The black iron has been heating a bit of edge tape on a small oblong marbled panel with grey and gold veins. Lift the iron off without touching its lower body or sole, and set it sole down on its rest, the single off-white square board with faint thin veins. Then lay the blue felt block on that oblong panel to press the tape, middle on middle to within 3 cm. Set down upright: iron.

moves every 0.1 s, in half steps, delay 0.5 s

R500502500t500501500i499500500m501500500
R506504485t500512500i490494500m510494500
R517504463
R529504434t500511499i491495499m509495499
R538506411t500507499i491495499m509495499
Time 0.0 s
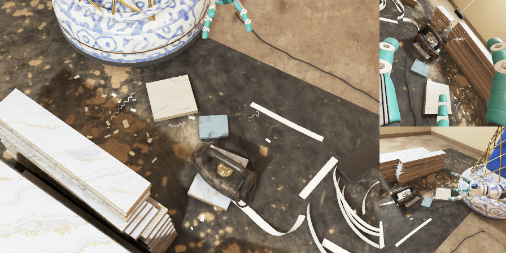C560 R517779495496524403401485501142t500418647i571541647m429541647e467725581

R540506395t500506500i490495500m510495500
R539508387t500505500i490494500m510494500
R531508384503492502500t500506500i489494500m511494500
R522506379508482506500t500507500i490494500m510494500
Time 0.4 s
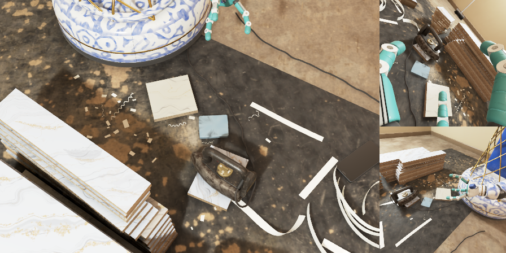C560 R518779491496524403401485501126t500429647i561535647m439535647e468726579

R508508384513472512500t500508500i490494500m510494500e486508458
R496504388515466516500t500508500i490494500m510494500e476502465
R489504400515464516500t500509500i496497500m504497500e480492473
R482500417514466515500t500509500i496497500m504497500
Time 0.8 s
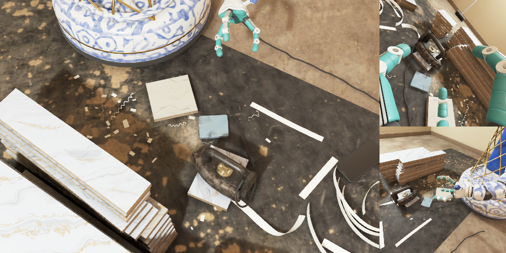C560 R525780474496524403401485501104t500437647i550529647m450529647e476730569

R477502436512472514500t500510500i497498500m503498500
R476502445512474514500t500503500i493496499m507496499
R474504451512476514500t500501500i499500500m501500500
R473504453512478511500t500505499i494497499m506497499
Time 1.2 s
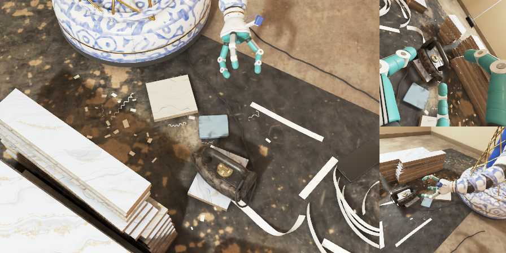C560 R527781454508531405404478485080t500446646i539522647m461522647e476732560

R476502455510480510500t500515497i484491495m516491495
R476504458510482510500t500501500i501500500m499500500
R474504458511482513500t500499501i506503501m494503501
R476504458512482511500e556446444
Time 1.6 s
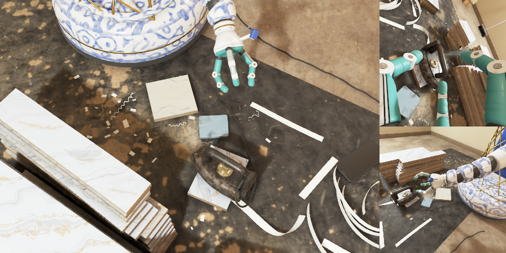C560 R524782443520539410410471468066t500455647i534519646m466519646e477729557

R475510457513482512500e545454436
R472516447517478515500e537460416
R470522433519476519500e534468393
R470532423522472521500e521484381
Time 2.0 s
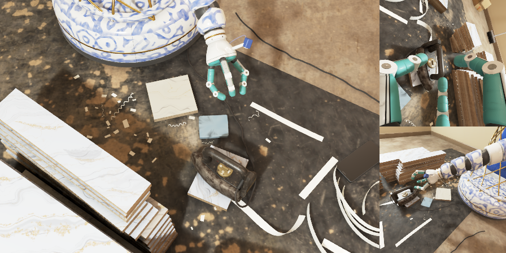C560 R521782435527546415416468456052t500462645i528516645m472516645e485721552

R475548419526472522500e503512378
R480562423525474521500e490534386
R489566434520482517500e485542409
R496558455512488511500
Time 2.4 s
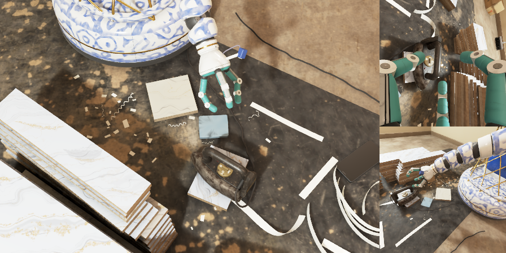C560 R517784427532554422425465444064t500460646i535520646m465520646e494713541

R504538478508492506500
hold
hold
hold
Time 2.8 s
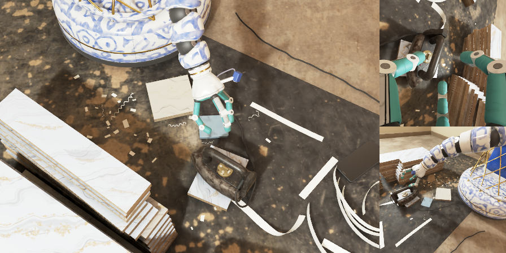C560 R513792414535568436439464429065t500460646i535520646m465520646e495715520

hold
hold
hold
R499504502
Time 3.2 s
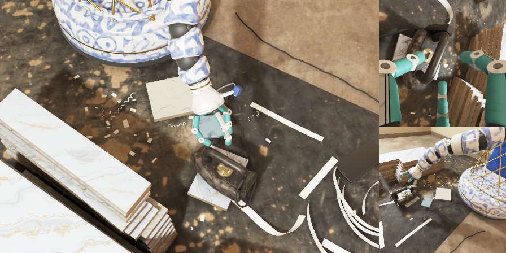C560 R514798410535572440443465425065t500460646i535520646m465520646e493720512

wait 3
R501520486
R501538471498502499500
R502560457
R506572455
R506578452500502500500
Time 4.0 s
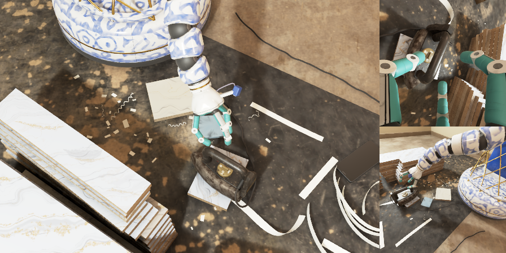C560 R513799410535572440444465425065t500460646i535520646m465520646e493720512

R510578453t500506500i495498500m505498500
R510568460t500502500i498499500m502499500
R507556470t500506499i492496499m508496499
R506534482t500505500i496498500m504498500
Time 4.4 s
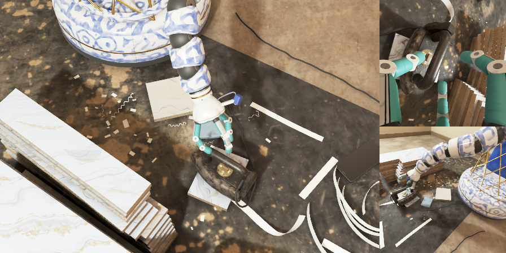C560 R514805406535572440443465426065t500460646i535520646m465520646e491725508

hold
Rt500504501i497498501m503498501
Rt500503499i496497499m504497499
Rt500504500i497498500m503498500
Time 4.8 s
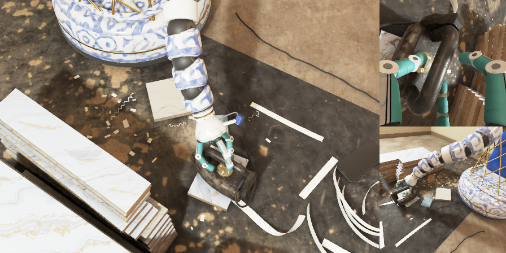C560 R516818398534572439442465426059t500463647i532519646m468519646e486733498

Rt500512500i490494500m510494500
hold
Rt500504500i493496500m507496500
Rt500505498i493496497m507496497
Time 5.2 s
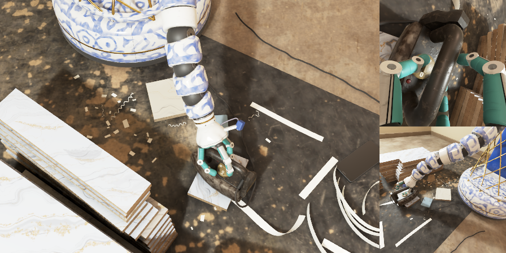C560 R516821396534572439442465426048t500469647i528516646m472516646e484736494

Rt500502500i497499500m503499500
Rt500505498i496498498m504498498
Rt500507497i492495496m508495496
Rt500499501i502501501m498501501
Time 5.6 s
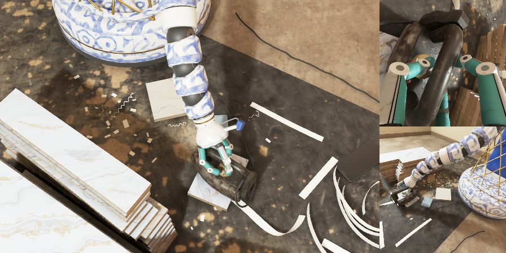C560 R516821396534572439442465426027t500480647i519511647m481511647e484736494

Rt500501500i498499500m502499500
Rt500505498i494497497m506497497
Rt500502501i499500502m501500502
Ri500500503m500500503
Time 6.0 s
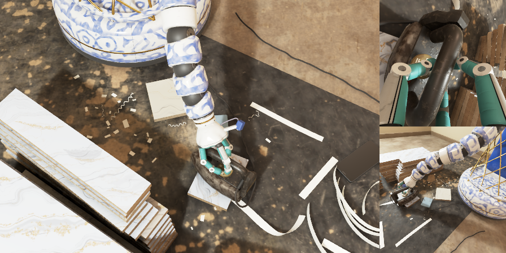C560 R516821396534572439442465426018t500483645i514508645m486508645e484736494

Rt500494503
Ri498498501m502498501
Ri496497500m504497500
Rt500499500i495497500m505497500
Ri495497500m505497500
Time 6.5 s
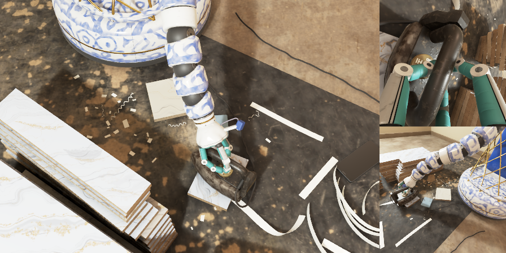C560 R516821396534572439442465426007t500488644i509506643m491505643e484736494

Ri495497500m505497500
Rt500506498i494496496m506497496
Rt500512496i487493492m512494492
Rt500515493i483490487m517491487
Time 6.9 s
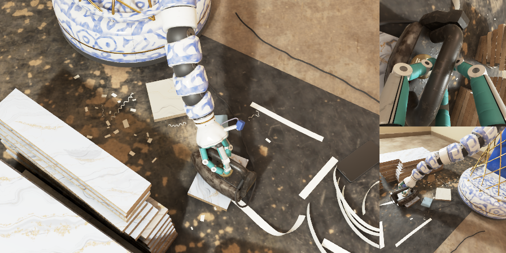C560 R516821396534572439442465426011t500482647i510506647m490505647e484736494

Rt500511495m516493489
R500502500i484492489
hold
Rt500505498i489495494m511496494
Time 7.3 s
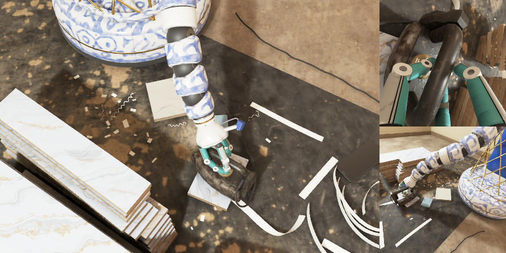C560 R516821396534572439442465426005t500483647i507503648m494503647e484736494

Rt500501500i493497497m507499497
hold
Rt500502499i492497496
Rm508498496
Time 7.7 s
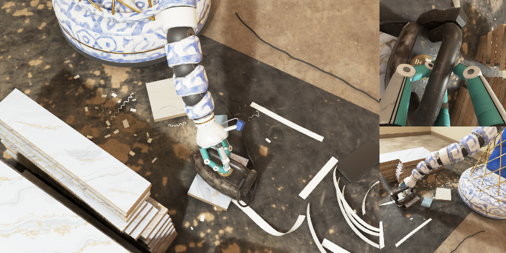C560 R516821396534572439442465426000t500489644i505501646m495500645e484736494

hold
Rt500503499
hold
hold
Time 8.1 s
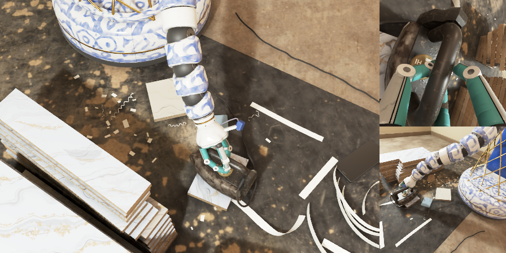C560 R516821396534572439442465426000t500488645i506502647m494501646e484736494

hold
hold
hold
hold
hold
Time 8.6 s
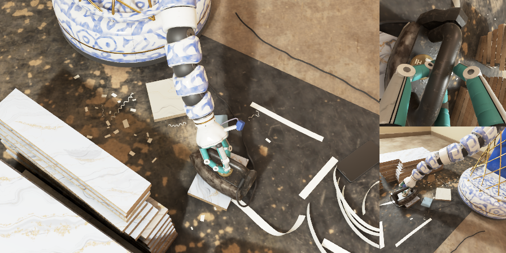C560 R516821396534572439442465426000t500489645i506502647m494501646e484736494

hold
R501478498t500504498i490495494m510497495
R500454500
R495420506498494499500t500506497i489495493m511496494e539446528
R487398518498488499500t500511495i487493492m513495492
R476396537501476498500t500513494i485492490m515494491
R465400554500466500500t500514493i483491489m517494490
R461418570501456498500t500516492i481489486m519494488
R454436586501448498500t500517491i481487485m518495488
R451454593501440498500
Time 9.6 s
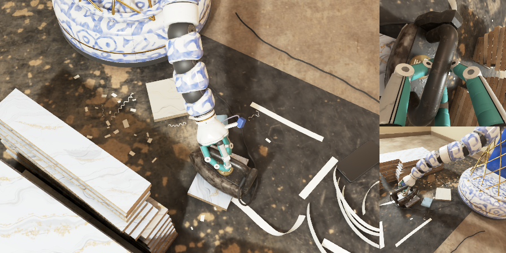C560 R516815397535572440443465425002t500484647i505502646m494500646e487733496

R450470598500434500500e419526522
R452480596500432500500i486485487
R450488595500432500500
R453498594501434498500
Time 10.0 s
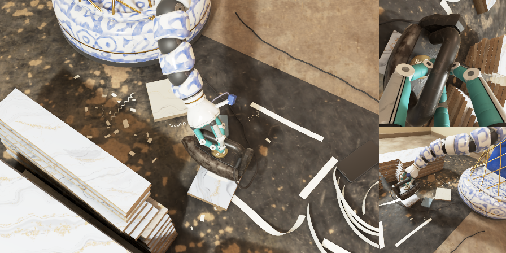C560 R512799405545572447457465417002t500485647i501506646m497496644e486726504

R451498593501434498500
R450498595503434500500
R449498596503432500500
R450500595503436500500e417520491
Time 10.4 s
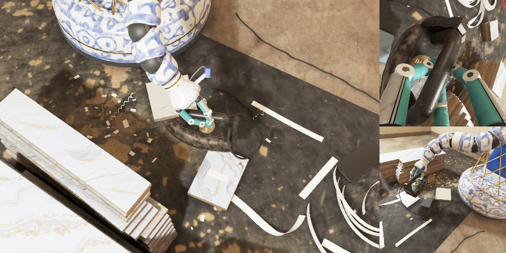C560 R504793422561572465489464407002t500485647i499507645m497495643e473730509

R456504587503444500500e400524501
R460504578503450500500e388522507
R461510576503454500500e381518507
R457524585502456501500e377512511
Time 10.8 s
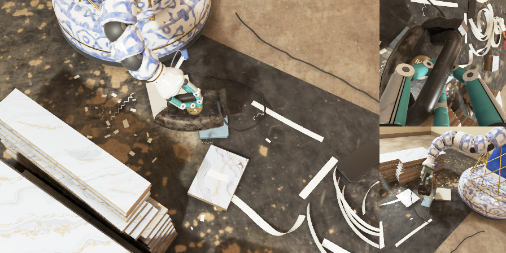C560 R497793439569571490524464410002t500485647i498507645m497495643e459735509

R456544594502460501500e373508518
R460568585502472501500e386508520
R469584562e417510518
R479584535e451514506
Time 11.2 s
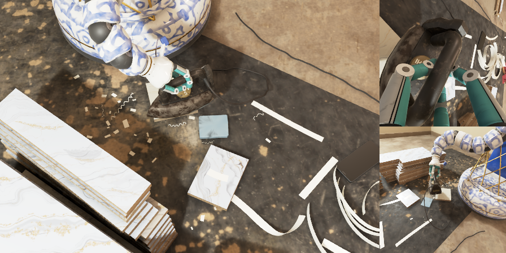C560 R489794455569572513553464423002t500485647i498507645m497495643e444740510

R491568513e477512498
R494540501
R497516500
hold
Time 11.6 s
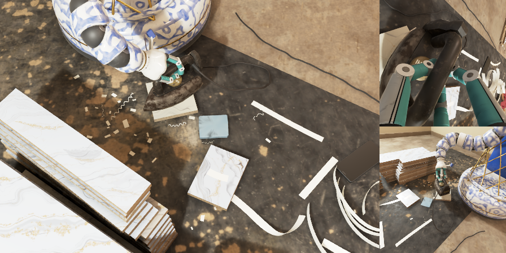C560 R482801470564572529569464437003t500485647i498507645m497495643e422742512

hold
hold
hold
hold
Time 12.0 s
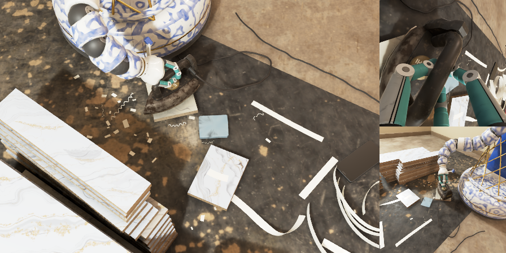C560 R480814475563571531570464438003t500485647i498507644m497495643e416745512

hold
hold
R498510499
R498524499
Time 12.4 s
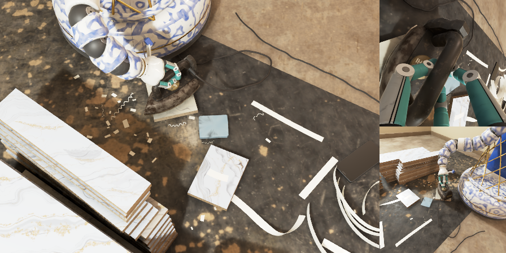C560 R480815475563571530570464438003t500485647i498507644m497495643e416745512

R498532499
R497532500t500513494i489490491m513496492
R499520502t500505498i497496497m505499497
Rt500499500i501500500m499500500
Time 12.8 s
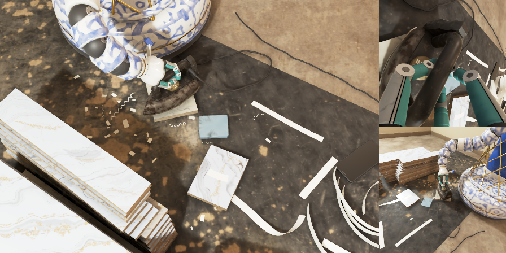C560 R480815475563571530570464438003t500485647i498507644m497495643e416745512

R497506500t500496500i503500500m496501500
Rt500495500i505501500m495502500
Rt500486499i523509500m482514502
Rt500475500i538513500m476517503
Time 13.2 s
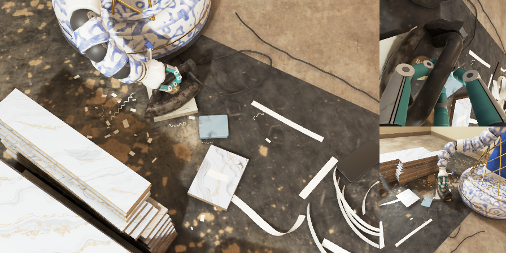C560 R480820475563571530570464438003t500485647i497508644m497495643e416746511

R500502500t500479500i542515498m474520503
Rt500490499i527508499m482514501
Rt500499500i507501501
Rt500501500i496497502m496504500
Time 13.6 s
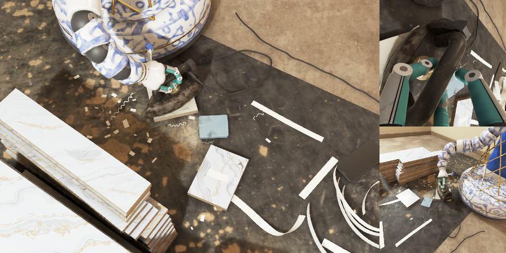C560 R480821475563572530570465438008t500481647i500510645m495496643e416747511

Ri494497502
Ri496498501
hold
hold
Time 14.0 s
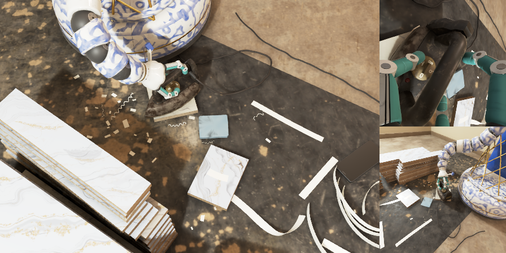C560 R480821475563572530570465438065t500459647i539524644m469516646e416747511

hold
Re514500508
Re522502511
Ri500498500e531502513
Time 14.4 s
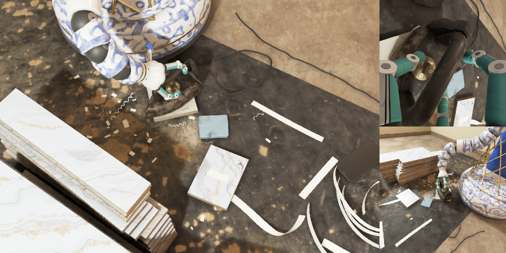C560 R480821475563572530570465438065t500460647i536521646m466520646e416747511

Rt500499500m499501500e529502511
R493492500t500487500i512504500m488507500
R483476500t500481500i520509500m483510500e482488507
R470450497i522510499e461478509
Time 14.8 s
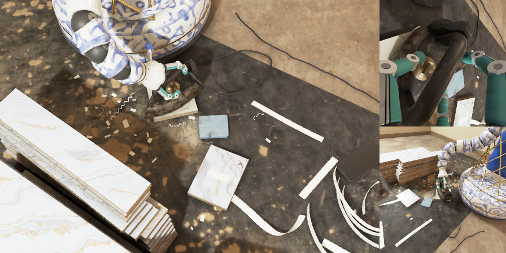C560 R480821475563572530570465438065t500460647i535521647m466520646e417747511

R455426497i510506500
R454408488501504498500i500501500
R463398476501508498500i496499500
R497420460502514497500e490476493
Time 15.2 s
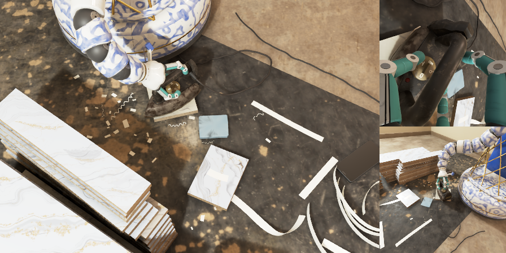C560 R480820474563572530570465438070t500457647i537522647m463521647e421747512

R541452441502520497500e517492477
R577490433502524497500
R598512428502526497500
R603526432501528496500
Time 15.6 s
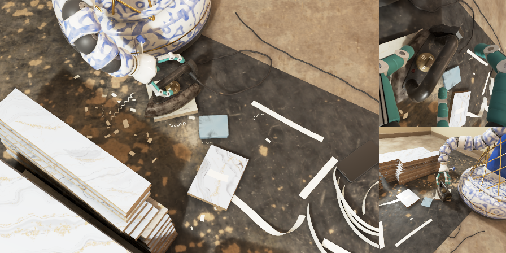C560 R473809474563572530570465438104t500441647i555531647m449529646e415743514

R603538437501528496500
R599550439500530497500
R595564446498528499500
R586580454498528499500
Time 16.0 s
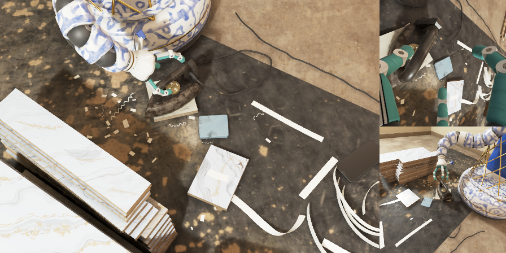C560 R477799465566571524563465431103t500441647i552530647m449529646e416741511

R574594463498524499500
R562606476498518499500
R548610486498512499500
R536602492
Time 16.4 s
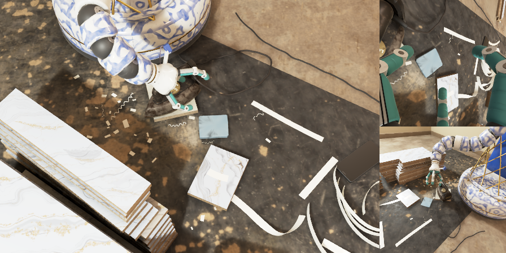C560 R495804454570570514551465421103t500441647i551530647m449529646e427744506

R525586496
R514560501
hold
R500512500
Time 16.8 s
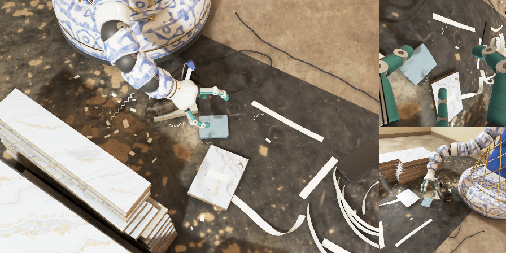C560 R509819447573569505539464415103t500441647i551530647m449529646e437749502

hold
hold
hold
hold
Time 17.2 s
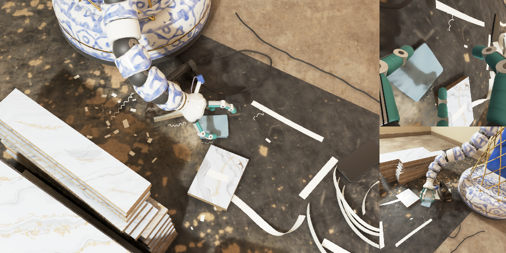C560 R514834446573568503537464414103t500441647i551530647m449529646e441753497

hold
R501504498
hold
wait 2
R498502499
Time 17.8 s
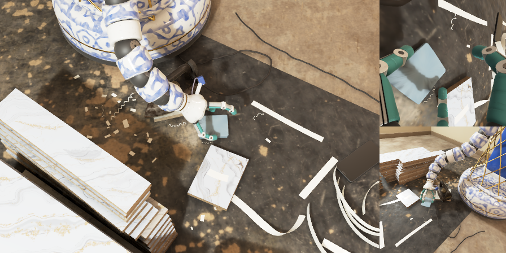C560 R514835446573569502537464414103t500441647i551530647m449529646e442753497

R497504500
R497508500499500502500
R496510502
R496512502
R496512502
R499514502
R500514500
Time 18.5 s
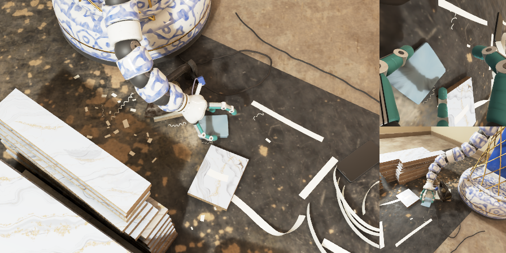C560 R514835446573569502537464414103t500441647i551530647m449529646e442753496

R500514500
R500512500
R500512503
R500512503
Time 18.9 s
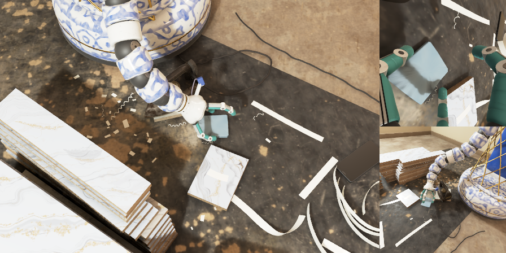C560 R514837446572569502537463415103t500441647i551530647m449529646e442753497

R500512503
R499512502
R499512502
R499512502
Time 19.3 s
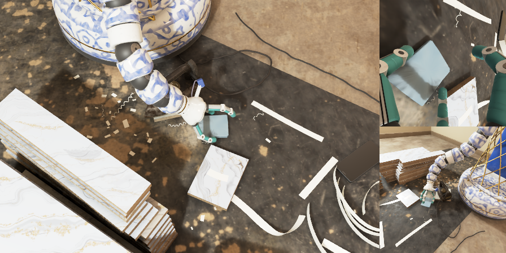C560 R514839446572569502537463415103t500441647i551530647m449529646e442754495

R500502500
hold
hold
hold
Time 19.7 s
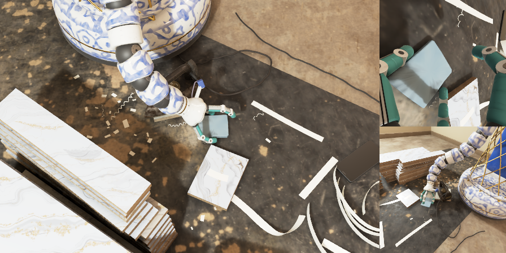C560 R514840446572569502537463415102t500441647i551530647m450531646e442754495

hold
R500502500
Rt500510500i490494500m510494500
Rt500511500
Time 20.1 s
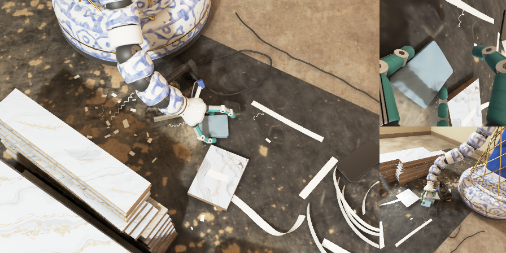C560 R514840446572569502537464414102t500442647i551530647m449530646e442754495

Rt500499500i499499500m502499500
Rt500498500i501500500m501499500
Rt500499500i501501500
Rm502498500
hold
Rt500502500
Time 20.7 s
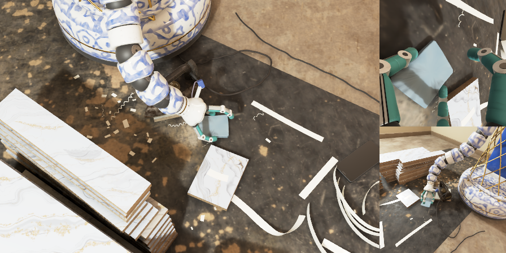C560 R514840446572569502537464415088t500448647i544525647m455527647e442754495

Rm502498500
R500504500
Ri499499500
hold
Rt500502500
hold
Rm502498500
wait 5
R499504502
hold
hold
R500484500t500502500
R501462498i499500500
R502436491500502500500m502498500
R500420480500506500500
R503420452500514500500
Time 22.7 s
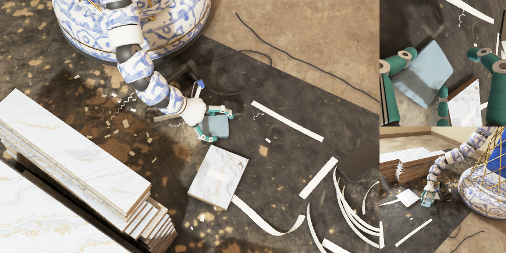C560 R514841446572569502537464415090t500446647i545526647m455527647e442754495

R503432432501522498500
R503458415501528498500
R502478402500532497500
R504492396498534499500
